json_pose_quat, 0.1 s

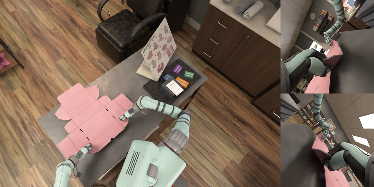R 412 -181 50, 22 47 -85, 15 85 51, 0, tips 13 36 101, 15 47 103, 3 48 104. L 430 103 50, 16 -49 -86, -4 86 -50, 0, tips 15 -37 101, 20 -48 103, 4 -48 103. Base. Camera 78 81 1252, 29 -36 -89, -73 -68 4
{"right": {"position": [0.412, -0.181, 0.050], "rotation": [0.089, 0.100, 0.958, 0.255], "gripper": 0.000, "thumb": [0.013, 0.036, 0.101], "index": [0.015, 0.047, 0.103], "middle": [0.003, 0.048, 0.104]}, "left": {"position": [0.430, 0.103, 0.050], "rotation": [0.073, -0.040, 0.963, -0.258], "gripper": 0.000, "thumb": [0.015, -0.037, 0.101], "index": [0.020, -0.048, 0.103], "middle": [0.004, -0.048, 0.103]}, "base": [0.000, 0.000, 0.000]}

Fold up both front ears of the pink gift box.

{"right": {"position": [0.392, -0.158, 0.051], "rotation": [0.084, 0.080, 0.961, 0.251], "thumb": [0.016, 0.058, 0.089], "index": [0.017, 0.030, 0.095], "middle": [0.004, 0.040, 0.100]}, "left": {"position": [0.399, 0.128, 0.051], "rotation": [0.077, -0.056, 0.962, -0.256], "thumb": [0.017, -0.059, 0.088], "index": [0.017, -0.029, 0.094], "middle": [0.004, -0.041, 0.100]}}
